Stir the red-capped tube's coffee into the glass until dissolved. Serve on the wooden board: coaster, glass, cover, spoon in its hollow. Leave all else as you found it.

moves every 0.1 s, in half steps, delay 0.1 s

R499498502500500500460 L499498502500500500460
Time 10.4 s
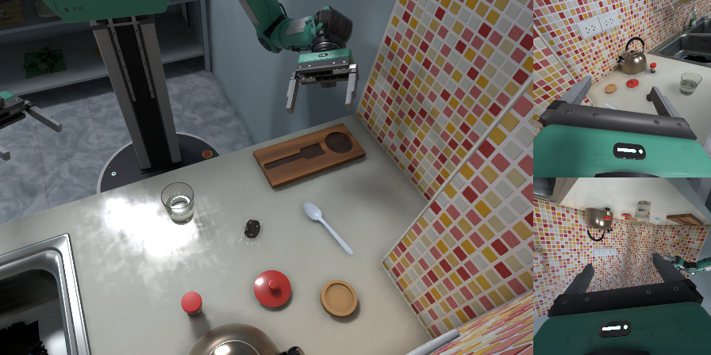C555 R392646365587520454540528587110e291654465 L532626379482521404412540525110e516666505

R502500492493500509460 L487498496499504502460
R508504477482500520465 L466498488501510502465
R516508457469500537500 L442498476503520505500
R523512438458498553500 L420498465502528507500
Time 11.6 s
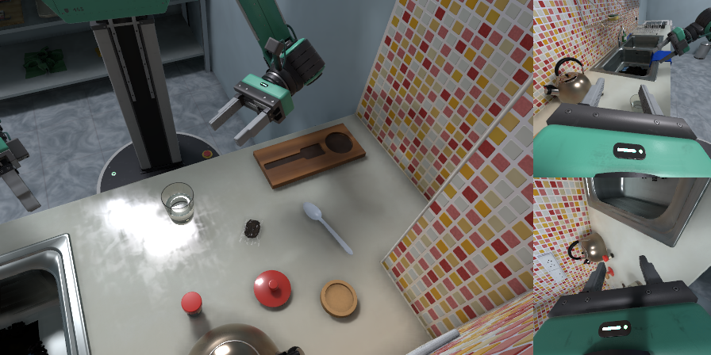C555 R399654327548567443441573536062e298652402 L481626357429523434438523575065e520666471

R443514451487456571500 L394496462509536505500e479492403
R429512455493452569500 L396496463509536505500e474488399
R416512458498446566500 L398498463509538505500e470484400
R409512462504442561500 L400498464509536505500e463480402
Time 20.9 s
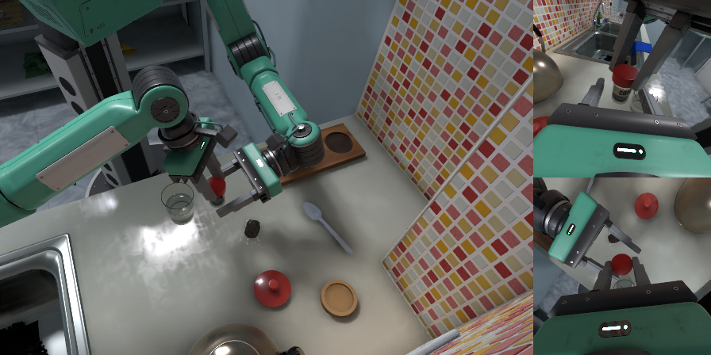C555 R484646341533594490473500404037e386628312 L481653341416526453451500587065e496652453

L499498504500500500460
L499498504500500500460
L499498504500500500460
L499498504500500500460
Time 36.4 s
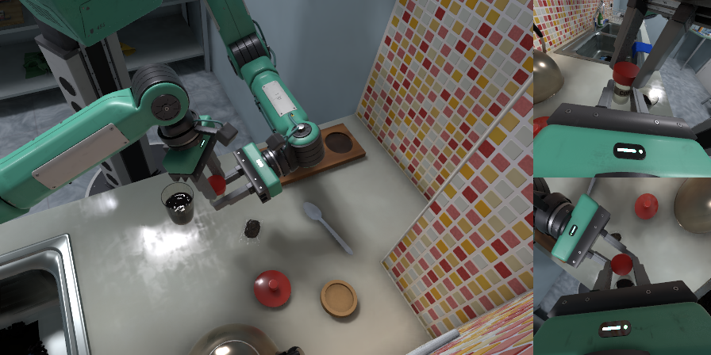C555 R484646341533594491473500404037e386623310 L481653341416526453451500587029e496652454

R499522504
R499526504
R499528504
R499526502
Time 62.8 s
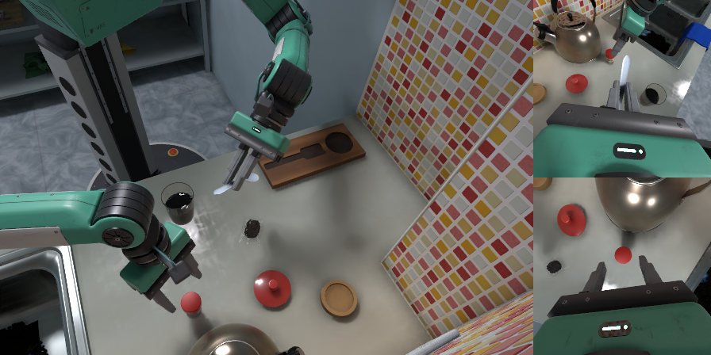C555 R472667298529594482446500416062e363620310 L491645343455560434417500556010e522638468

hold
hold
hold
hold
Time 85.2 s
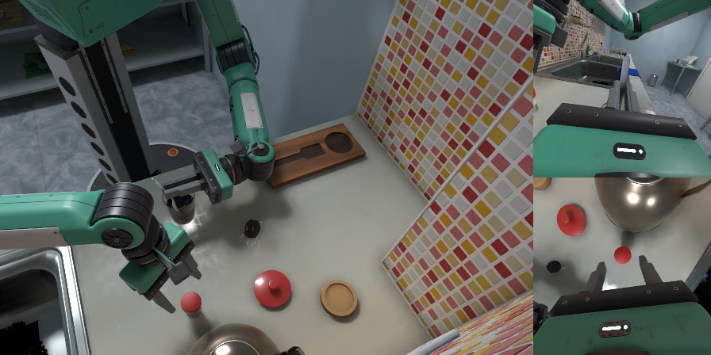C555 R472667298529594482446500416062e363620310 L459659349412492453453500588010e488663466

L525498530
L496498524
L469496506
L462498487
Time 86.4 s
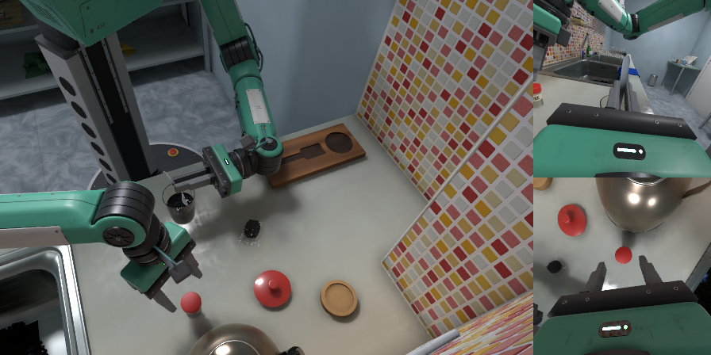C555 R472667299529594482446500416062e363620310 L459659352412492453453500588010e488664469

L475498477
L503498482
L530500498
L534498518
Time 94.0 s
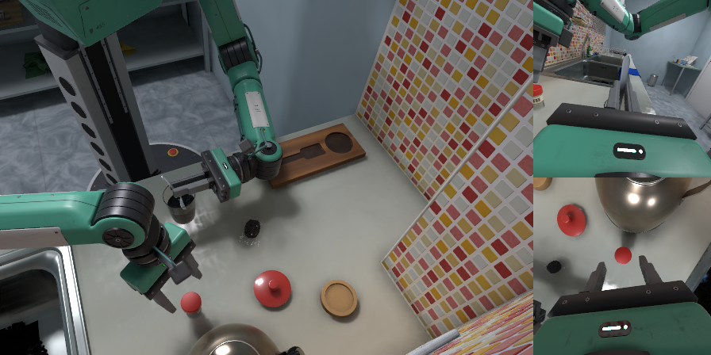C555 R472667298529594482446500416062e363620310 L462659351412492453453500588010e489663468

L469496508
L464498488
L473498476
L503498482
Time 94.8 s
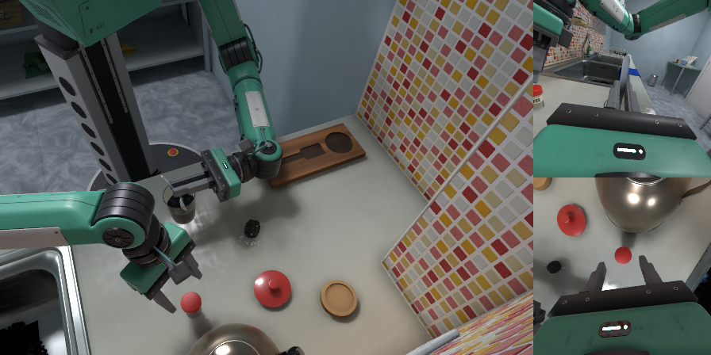C555 R472667298529594482446500416062e363620310 L462659351412492453453500588010e489663468

L469498508
L464498488
L475498477
L503498482
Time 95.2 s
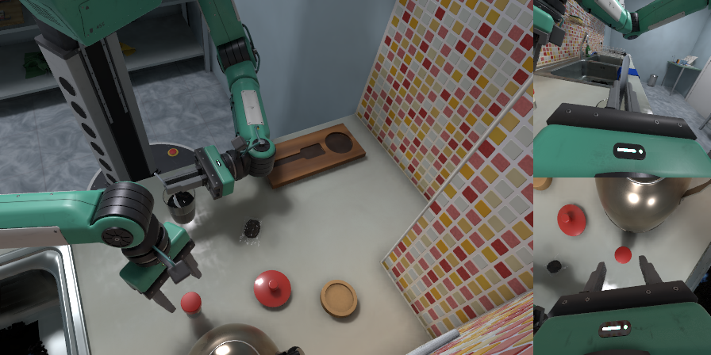C555 R472667298529594482446500416062e363620310 L456659349412492453453500588010e487664467

L528500497
L534496518
L529496531
L514498523
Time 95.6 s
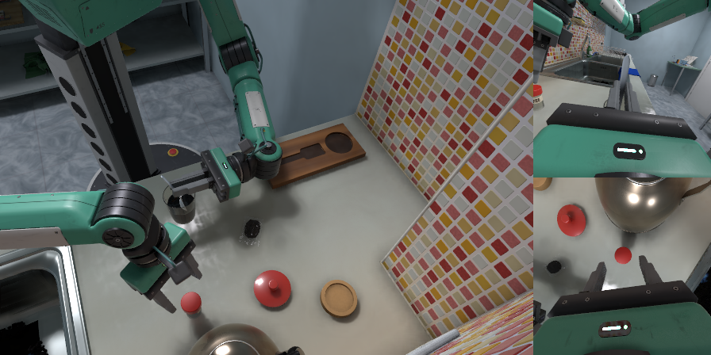C555 R472667298529594482446500416062e363620310 L462659352412492453453500588010e490663468

L504498509
hold
hold
hold
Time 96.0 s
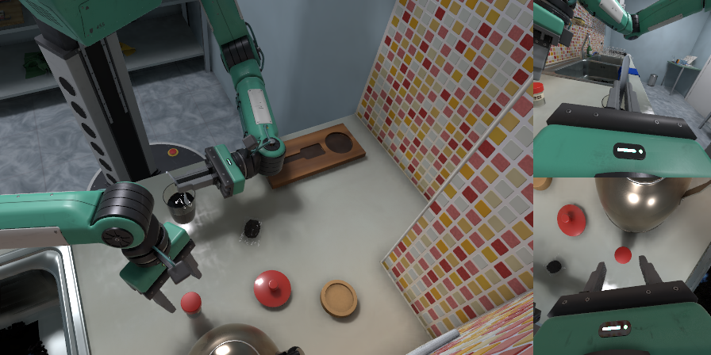C555 R472667298529594482446500416062e363620310 L463659352412492453453500588010e490663469

hold
L481498503
L463498500
L462498487
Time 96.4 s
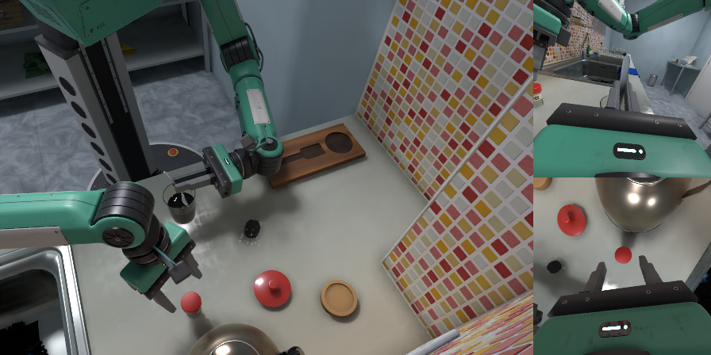C555 R472667298529594482446500416062e363620310 L459659352412492453453500588010e488664469

L475496478
L503496482
L528500497
L534498518
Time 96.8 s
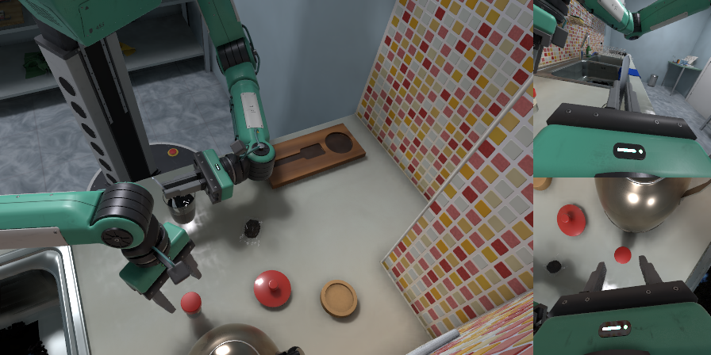C555 R472667298529594482446500416062e363620310 L459659348412492453453500588010e488663466

L524498532
L497498524
L471496507
L464498488e478504481
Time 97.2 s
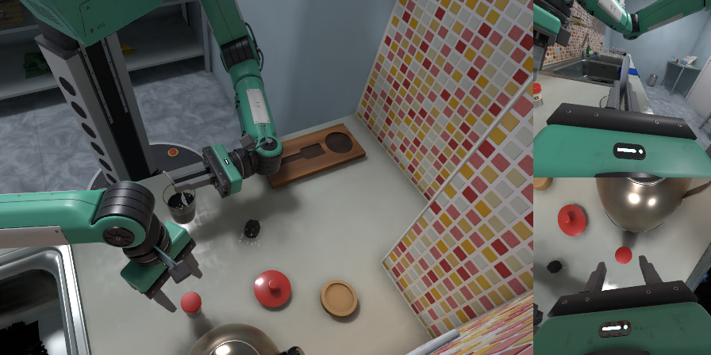C555 R472667299529594482446500416062e363620310 L459659352412492453453500588010e489664469

L473498476
L501498482
L530498498
L536498520
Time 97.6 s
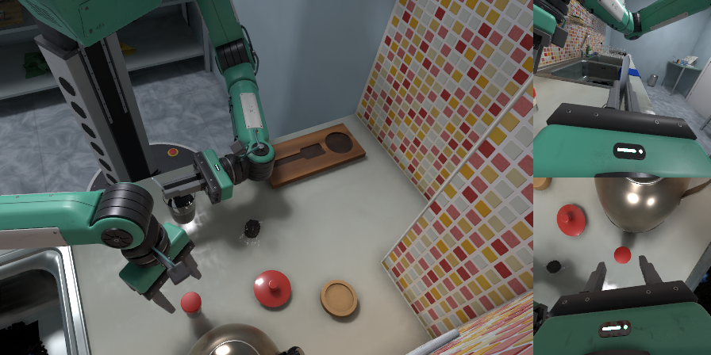C555 R472667298529594482446500416062e363620310 L459659348412492453453500588010e487663466

L525498530
L496498524
L469496508
L462498487
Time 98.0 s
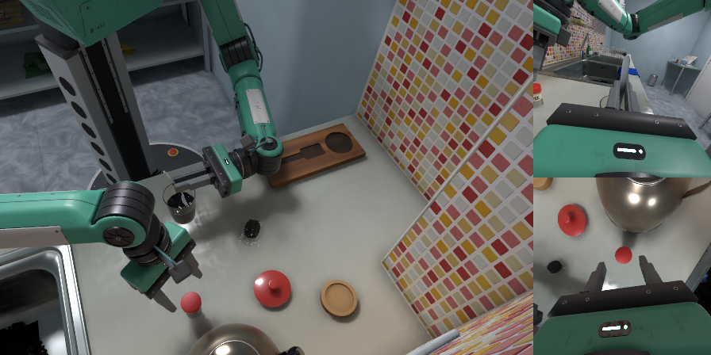C555 R472667299529594482446500416062e363620310 L459659352412492453453500588010e488665469

L474498474
L503498482
L529498500
L536498518
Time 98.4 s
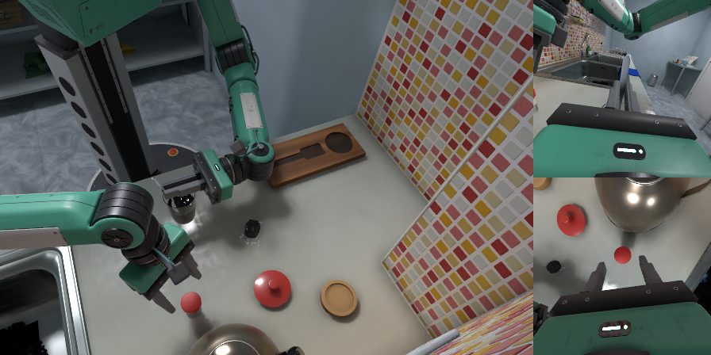C555 R472667298529594482446500416062e363620310 L459659349412492453453500588010e488663466

L525498530
L496498524
L469498508
L464498488
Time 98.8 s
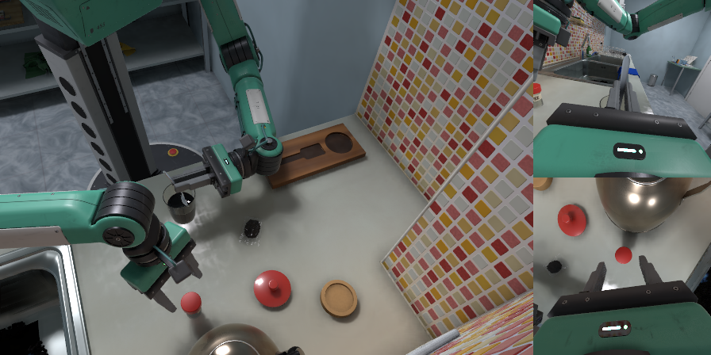C555 R472667299529594482446500416062e363620310 L459659352412492453453500588010e488665469

L475498477
L503498482
L528498497
L534496518
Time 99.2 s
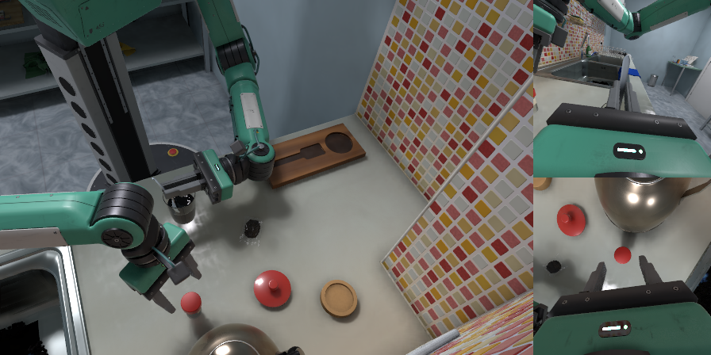C555 R472667298529594482446500416062e363620310 L459659348412492453453500588010e488663466

L525498530
L497498524
L471496508
L464498488
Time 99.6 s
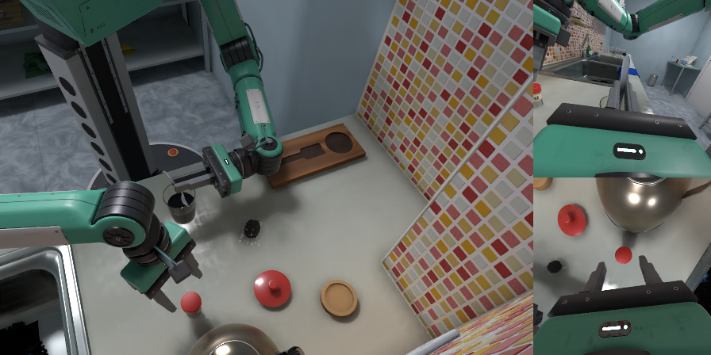C555 R472667299529594482446500416062e363620310 L459659352412492453453500588010e488664469

L473498476
L503498482
L530500498
L534498518
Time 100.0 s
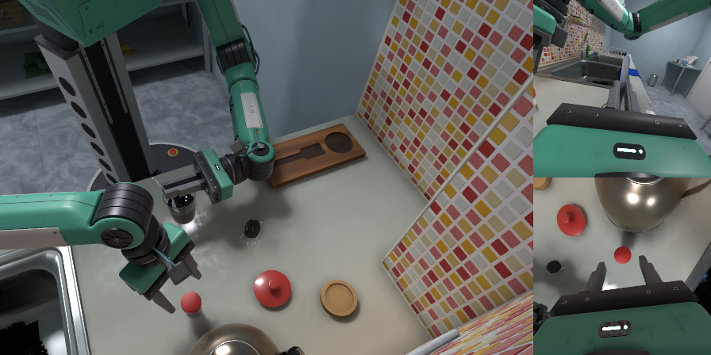C555 R472667298529594482446500416062e363620310 L459659349412492453453500588010e488663466

L525498530
L496498524
L469496508
L464498488
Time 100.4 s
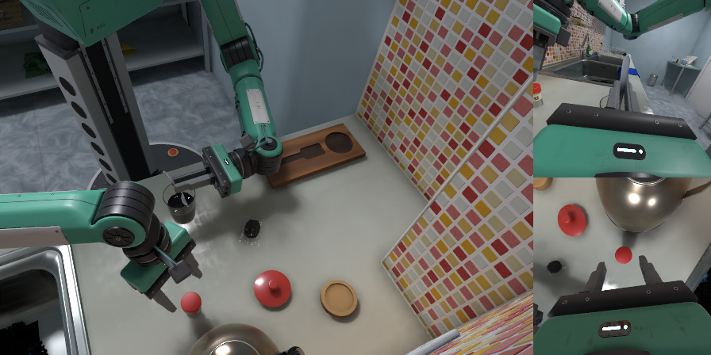C555 R472667299529594482446500416062e363620310 L459659352412492453453500588010e488664469

L475498477
L503498482
L528500497
L534498518
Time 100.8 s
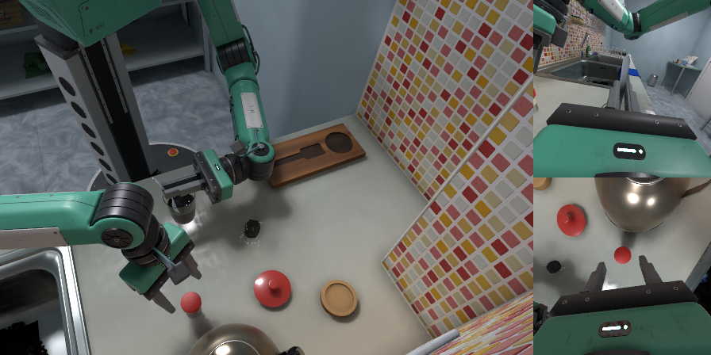C555 R472667298529594482446500416062e363620310 L459659348412492453453500588010e488663466

L525498530e507504519
L497498524e494510515
L469496508
L462498487
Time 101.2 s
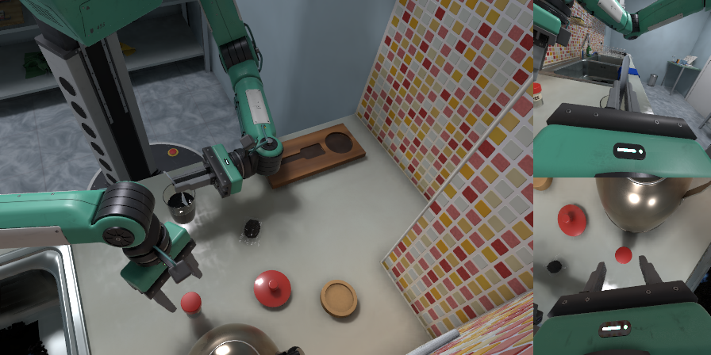C555 R472667299529594482446500416062e363620310 L459659352412492453453500588010e488665469

L473498476
L505498483
L530498498
L536498518
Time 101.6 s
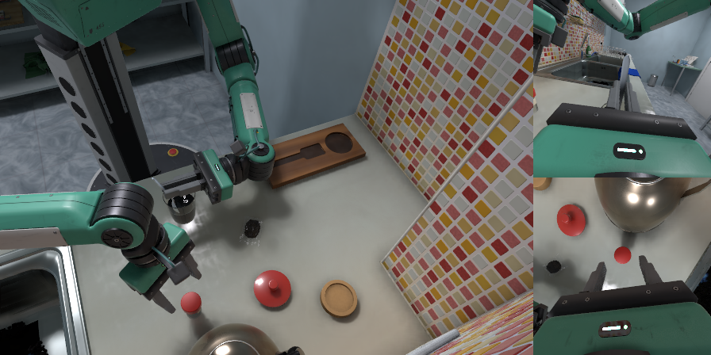C555 R472667298529594482446500416062e363620310 L459659349412492453453500588010e487663466

L525498530
L496498524
L469496508
L462498487
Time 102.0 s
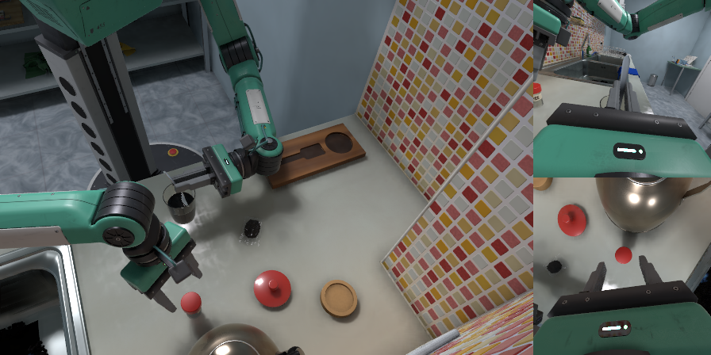C555 R472667299529594482446500416062e363620310 L459659352412492453453500588010e488665469

L473498476
L505498483
L530498498
L536498518
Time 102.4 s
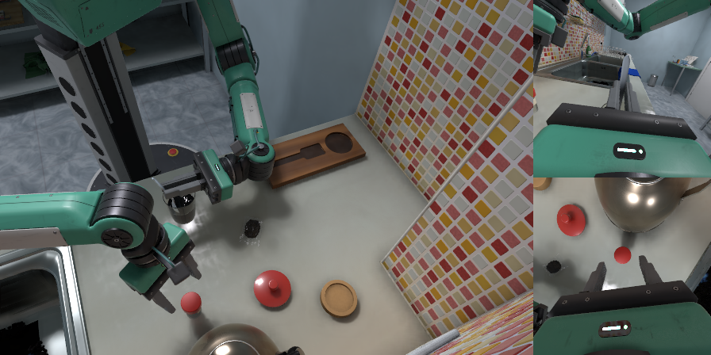C555 R472667298529594482446500416062e363620310 L459659348412492453453500588010e488663466

L525498530
L496498524
L469496508
L464498488
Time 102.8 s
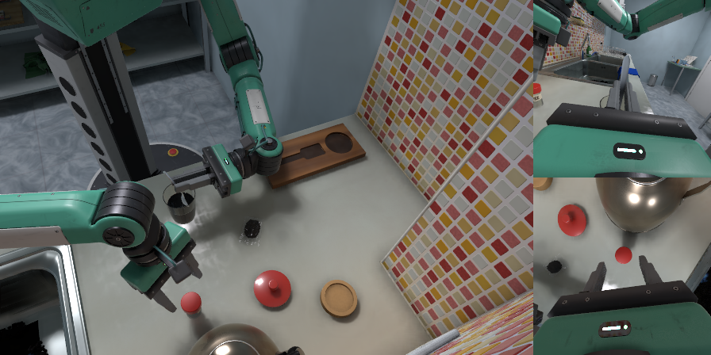C555 R472667299529594482446500416062e363620310 L459659352412492453453500588010e488665469

L473498476
L503498482
L530498498
L536498518
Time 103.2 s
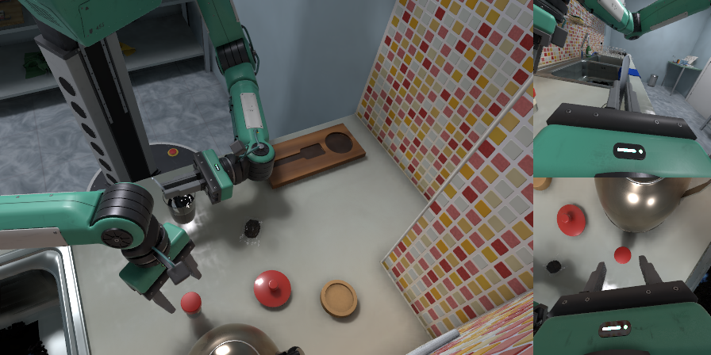C555 R472667298529594482446500416062e363620310 L459659349412492453453500588010e488663466

L525498530
L496498524
L469496508
L464498488
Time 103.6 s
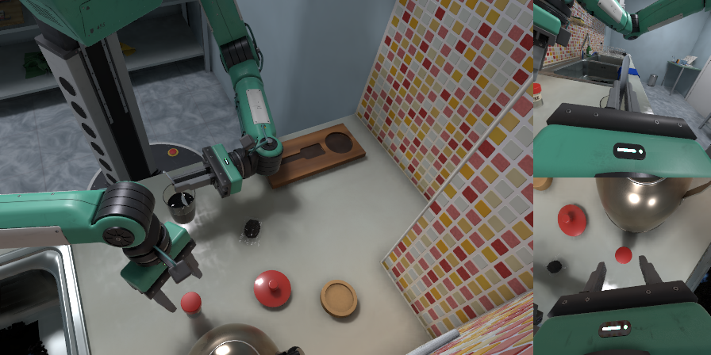C555 R472667299529594482446500416062e363620310 L459659352412492453453500588010e488665469

L475498477
L503498482
L528500497
L534498518
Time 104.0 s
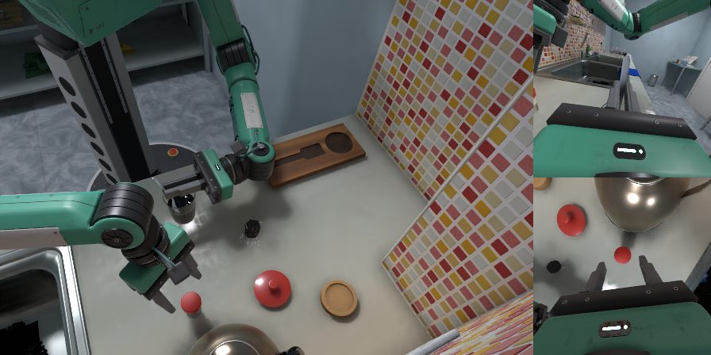C555 R472667298529594482446500416062e363620310 L459659348412492453453500588010e488663466

L527498530
L514498525
hold
L499498502
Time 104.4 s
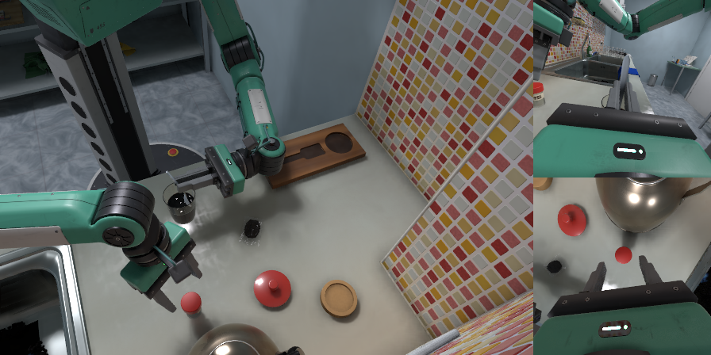C555 R472667299529594482446500416062e363620310 L462659353412492453453500588010e490664469

hold
hold
hold
L482498503
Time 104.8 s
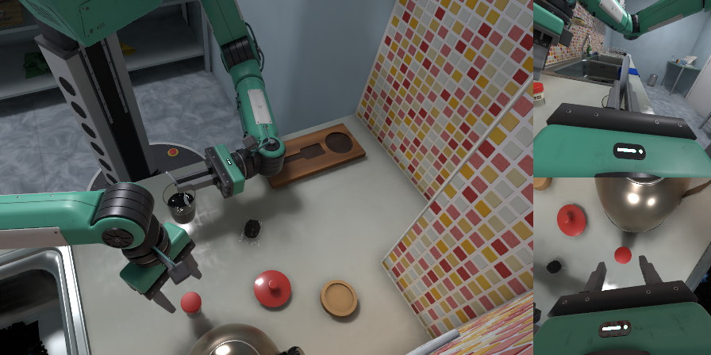C555 R472667298529594482446500416062e363620310 L462659352412492453453500588010e490664469

L465498501
L462498487
L473496476
L503496482
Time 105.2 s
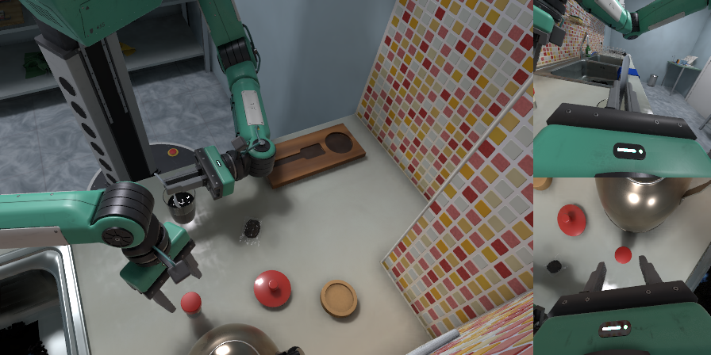C555 R472667298529594482446500416062e363620310 L456659349412492453453500588010e487664467

L529500500
L534498520e510498507
L525498530e505504518
L496498522
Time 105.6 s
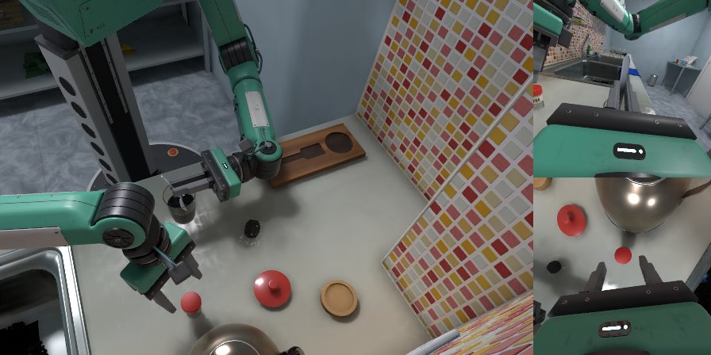C555 R472667298529594482446500416062e363620310 L462659352412492453453500588010e489664468

L469496506
L462498487
L475498477
L505498483
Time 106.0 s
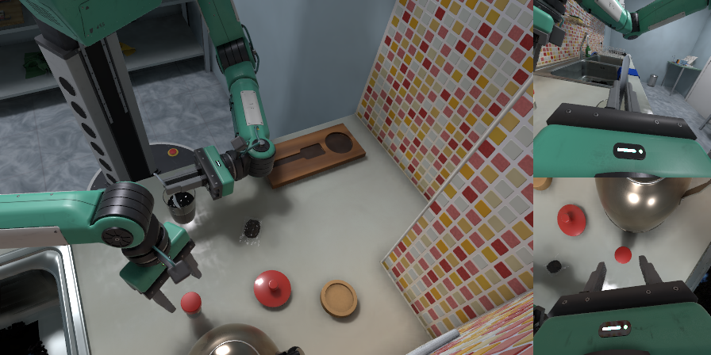C555 R472667298529594482446500416062e363620310 L456659349412492453453500588010e486664467

L529498500
L534498520
L525498530
L496498522
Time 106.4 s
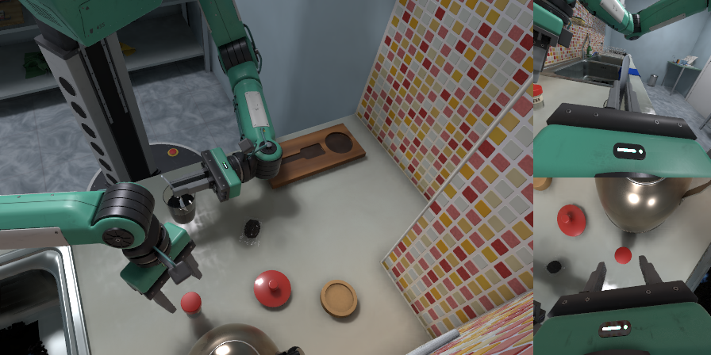C555 R472667298529594482446500416062e363620310 L462659352412492453453500588010e489664468

L469496506
L462498487
L473498476
L503498482
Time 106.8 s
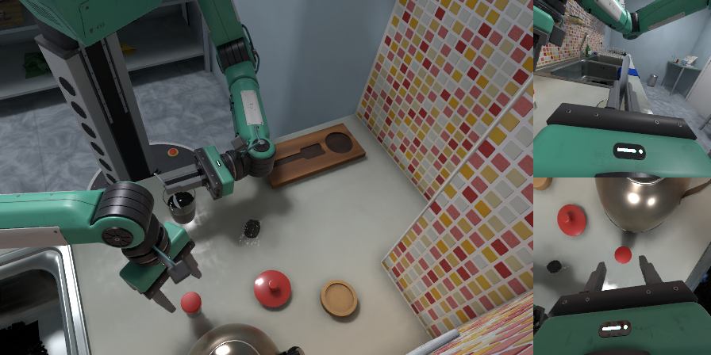C555 R472667298529594482446500416062e363620310 L456659349412492453453500588010e486664467

L530498498
L536498520
L524498532
L496498524
